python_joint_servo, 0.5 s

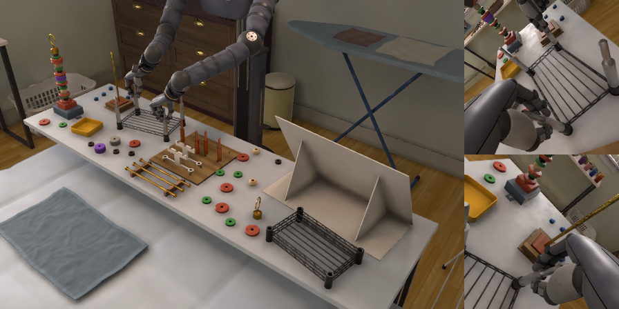R joints 34 -2 -39 70 -16 -112 106, 552 -120 99, 0 1 -100, 20 -98 -1, 10, tips 15 35 124, 24 59 125, 6 60 125, -10 43 56, -22 42 51. L joints 57 20 -61 44 94 -66 -77, 625 132 100, 0 0 -100, -10 100 0, 10, tips 15 -35 124, 23 -60 125, 7 -60 125, -10 -42 56, -22 -42 51. Torso joints 815. Base. Camera 1665 1278 982, -65 -51 -57, -62 79 0
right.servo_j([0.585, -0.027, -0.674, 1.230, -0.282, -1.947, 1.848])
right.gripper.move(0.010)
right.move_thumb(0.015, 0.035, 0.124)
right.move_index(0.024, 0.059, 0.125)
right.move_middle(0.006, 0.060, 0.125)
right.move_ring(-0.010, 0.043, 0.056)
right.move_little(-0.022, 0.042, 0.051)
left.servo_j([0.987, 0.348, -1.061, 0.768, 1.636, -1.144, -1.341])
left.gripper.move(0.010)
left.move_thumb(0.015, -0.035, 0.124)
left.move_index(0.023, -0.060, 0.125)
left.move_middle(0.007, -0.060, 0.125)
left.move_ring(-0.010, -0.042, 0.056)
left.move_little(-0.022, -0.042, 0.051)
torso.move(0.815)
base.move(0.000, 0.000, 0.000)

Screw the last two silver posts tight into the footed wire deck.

right.servo_j([0.546, 0.090, -0.767, 1.396, -0.213, -1.846, 1.655])
right.gripper.move(0.020)
right.move_thumb(0.015, 0.030, 0.124)
right.move_index(0.024, 0.063, 0.125)
right.move_middle(0.006, 0.065, 0.125)
right.move_ring(-0.011, 0.043, 0.056)
right.move_little(-0.021, 0.042, 0.050)
left.servo_j([0.934, 0.473, -1.127, 1.038, 1.512, -0.907, -0.861])
left.gripper.move(0.019)
left.move_thumb(0.015, -0.031, 0.124)
left.move_index(0.024, -0.063, 0.125)
left.move_middle(0.006, -0.064, 0.126)
left.move_ring(-0.010, -0.042, 0.057)
left.move_little(-0.021, -0.042, 0.051)
